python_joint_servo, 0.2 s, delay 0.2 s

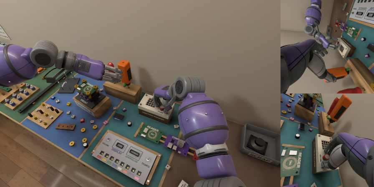R joints 71 23 -44 79 63 -70 -28, 574 -55 87, 0 0 -100, 49 87 0, 30, tips 15 24 124, 24 69 126, 6 70 125, -10 41 63. L joints 79 64 -57 116 84 -41 -66, 533 154 231, 71 -8 -70, 8 100 -3, 80, tips 15 1 124, 21 -94 125, 4 -94 126, -13 -95 122. Torso joints 455. Base. Camera 182 -198 630, 58 36 -74, 45 -89 -7
right.servo_j([1.235, 0.404, -0.760, 1.383, 1.092, -1.223, -0.482])
right.gripper.move(0.030)
right.move_thumb(0.015, 0.024, 0.124)
right.move_index(0.024, 0.069, 0.126)
right.move_middle(0.006, 0.070, 0.125)
right.move_ring(-0.010, 0.041, 0.063)
left.servo_j([1.373, 1.117, -0.987, 2.026, 1.469, -0.715, -1.148])
left.gripper.move(0.080)
left.move_thumb(0.015, 0.001, 0.124)
left.move_index(0.021, -0.094, 0.125)
left.move_middle(0.004, -0.094, 0.126)
left.move_ring(-0.013, -0.095, 0.122)
torso.move(0.455)
base.move(0.000, 0.000, 0.000)

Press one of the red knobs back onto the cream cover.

right.servo_j([1.261, 0.399, -0.757, 1.392, 1.095, -1.251, -0.461])
right.move_thumb(0.015, 0.025, 0.124)
right.move_index(0.023, 0.069, 0.126)
right.move_ring(-0.010, 0.040, 0.065)
left.servo_j([1.373, 1.117, -0.987, 2.025, 1.470, -0.715, -1.149])
left.move_thumb(0.015, 0.000, 0.125)
left.move_index(0.021, -0.095, 0.126)
